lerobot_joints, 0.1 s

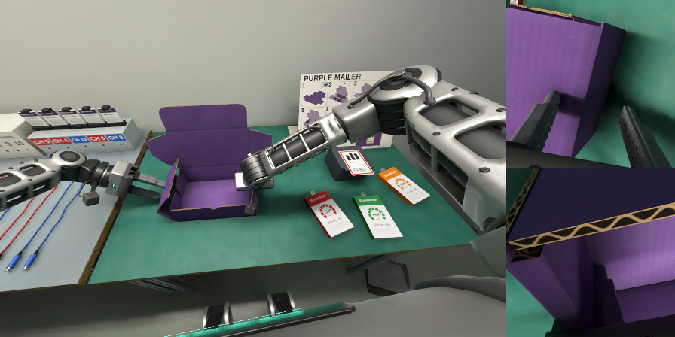R joints 87 17 -125 101 51 -60 107, 448 -65 22, 40 -4 -91, 7 100 -1, 9. L joints 61 57 -86 75 137 -64 -10, 448 233 75, -6 -78 -62, 4 62 -78, 60. Torso joints 432. Base. Head -9 50. Camera 114 -12 521, 64 -10 -76, -15 -99 0
{"right_j1.pos": 86.6, "right_j2.pos": 16.9, "right_j3.pos": -124.8, "right_j4.pos": 100.5, "right_j5.pos": 51.1, "right_j6.pos": -60.2, "right_j7.pos": 107.0, "right_grip.pos": 9, "left_j1.pos": 61.1, "left_j2.pos": 57.4, "left_j3.pos": -85.9, "left_j4.pos": 74.8, "left_j5.pos": 137.0, "left_j6.pos": -64.5, "left_j7.pos": -10.4, "left_grip.pos": 55, "t1.pos": 432.4, "forward.pos": 0.0, "left.pos": 0.0, "turn_left.pos": 0.0, "pan.pos": -8.9, "tilt.pos": 49.9}

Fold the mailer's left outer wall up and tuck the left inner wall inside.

{"right_j1.pos": 85.1, "right_j2.pos": 16.5, "right_j3.pos": -125.6, "right_j4.pos": 99.3, "right_j5.pos": 48.9, "right_j6.pos": -59.3, "right_j7.pos": 107.8, "right_grip.pos": 8, "left_j1.pos": 62.3, "left_j2.pos": 56.3, "left_j3.pos": -87.1, "left_j4.pos": 77.7, "left_j5.pos": 136.2, "left_j6.pos": -61.9, "left_j7.pos": -7.7, "left_grip.pos": 57, "t1.pos": 432.0, "forward.pos": 0.0, "left.pos": 0.0, "turn_left.pos": 0.0, "pan.pos": -8.9, "tilt.pos": 49.9}
